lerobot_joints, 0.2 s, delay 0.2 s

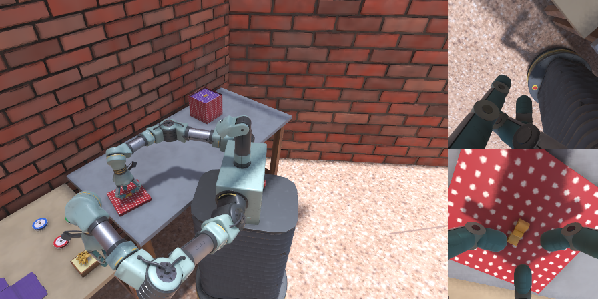R joints 93 8 -92 67 -121 109 67, 580 -13 865, 0 0 -100, -73 68 0, 36, tips 0 -26 132, 23 13 133, -23 13 133. L joints 143 64 -117 97 -119 140 -68, 402 422 1085, 0 0 -100, 69 -72 0, 32, tips 0 -34 130, 16 -14 157, -15 -7 155. Torso joints 258. Base. Camera -57 842 1936, 14 -75 -64, -99 -17 -1
{"right_j1.pos": 93.3, "right_j2.pos": 7.8, "right_j3.pos": -92.1, "right_j4.pos": 66.6, "right_j5.pos": -121.4, "right_j6.pos": 108.9, "right_j7.pos": 66.6, "right_grip.pos": 25, "right_thumb_x.pos": 0.0, "right_thumb_y.pos": -25.8, "right_thumb_z.pos": 132.2, "right_index_x.pos": 22.5, "right_index_y.pos": 13.4, "right_index_z.pos": 132.7, "right_middle_x.pos": -22.7, "right_middle_y.pos": 12.6, "right_middle_z.pos": 132.6, "left_j1.pos": 143.2, "left_j2.pos": 63.8, "left_j3.pos": -117.1, "left_j4.pos": 96.9, "left_j5.pos": -119.2, "left_j6.pos": 139.5, "left_j7.pos": -67.9, "left_grip.pos": 22, "left_thumb_x.pos": 0.0, "left_thumb_y.pos": -33.6, "left_thumb_z.pos": 130.0, "left_index_x.pos": 16.4, "left_index_y.pos": -14.4, "left_index_z.pos": 156.6, "left_middle_x.pos": -14.7, "left_middle_y.pos": -7.4, "left_middle_z.pos": 155.4, "t1.pos": 258.0, "forward.pos": 0.0, "left.pos": 0.0, "turn_left.pos": 0.0}

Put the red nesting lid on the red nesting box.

{"right_j1.pos": 90.5, "right_j2.pos": 8.0, "right_j3.pos": -92.5, "right_j4.pos": 66.8, "right_j5.pos": -122.4, "right_j6.pos": 106.4, "right_j7.pos": 67.9, "right_grip.pos": 25, "right_thumb_x.pos": 0.0, "right_thumb_y.pos": -25.8, "right_thumb_z.pos": 132.1, "right_index_x.pos": 22.1, "right_index_y.pos": 13.0, "right_index_z.pos": 132.6, "right_middle_x.pos": -22.4, "right_middle_y.pos": 12.6, "right_middle_z.pos": 132.5, "left_j1.pos": 143.2, "left_j2.pos": 63.8, "left_j3.pos": -117.1, "left_j4.pos": 97.0, "left_j5.pos": -119.2, "left_j6.pos": 139.5, "left_j7.pos": -67.9, "left_grip.pos": 23, "left_thumb_x.pos": 0.0, "left_thumb_y.pos": -33.3, "left_thumb_z.pos": 130.1, "left_index_x.pos": 16.5, "left_index_y.pos": -14.4, "left_index_z.pos": 156.8, "left_middle_x.pos": -15.0, "left_middle_y.pos": -7.8, "left_middle_z.pos": 155.3, "t1.pos": 258.0, "forward.pos": 0.1, "left.pos": 0.0, "turn_left.pos": 0.0}
